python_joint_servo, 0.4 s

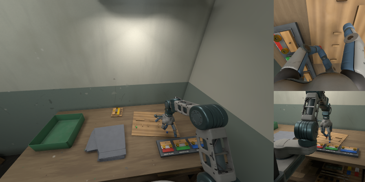R joints 81 -83 32 95 0 53 58, 506 -153 84, 1 0 -100, 56 -83 1, 0, tips 0 -7 157, 97 0 156, 0 7 158, -97 0 156. Torso joints 574. Base. Camera 29 152 769, 85 -10 -52, -12 -99 0
arm.servo_j([1.414, -1.445, 0.555, 1.663, 0.008, 0.919, 1.005])
arm.gripper.move(0.000)
arm.move_thumb(0.000, -0.007, 0.157)
arm.move_index(0.097, 0.000, 0.156)
arm.move_middle(0.000, 0.007, 0.158)
arm.move_ring(-0.097, 0.000, 0.156)
torso.move(0.574)
base.move(0.000, 0.000, 0.000)

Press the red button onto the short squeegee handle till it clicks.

arm.servo_j([1.621, -1.721, 0.407, 1.901, 0.001, 0.835, 1.610])
arm.move_thumb(0.000, 0.015, 0.143)
arm.move_middle(0.000, -0.026, 0.133)
torso.move(0.575)
